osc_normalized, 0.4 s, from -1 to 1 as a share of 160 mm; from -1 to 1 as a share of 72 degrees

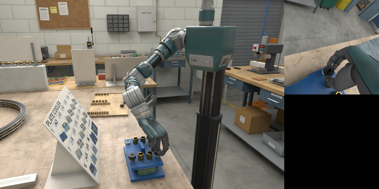R 530 96 92, 2 0 -100, -7 100 0, 21, tips 15 31 123, 24 68 125, 6 66 124, -10 40 65, -21 39 59. Base. Camera 1042 529 545, -67 -67 -32, -71 71 0

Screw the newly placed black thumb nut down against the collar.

[-0.011, -0.006, 0.002, 0.011, 0.006, -0.612, 0.89, 0.004, 0.033, -0.014, -0.004, -0.022, -0.006, -0.004, -0.024, -0.010, 0.000, 0.000, -0.017, -0.002, 0.000, -0.016, 0.000, 0.000, 0.000]
